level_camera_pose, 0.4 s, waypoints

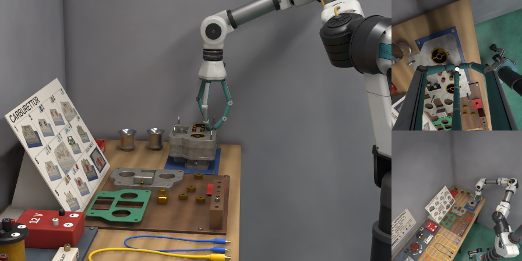R 57 541 1901, 0 100 -1, 63 -1 -78, 14, tips 0 -13 199, 11 7 199, -12 7 199. Base. Camera 644, 1 28 96, 100 -2 0
R514635725500600499563499422014t500500500i500500500m500500500 B500500500

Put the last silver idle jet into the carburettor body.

R515629718500600499563499422018t500498500i502501500m499501500
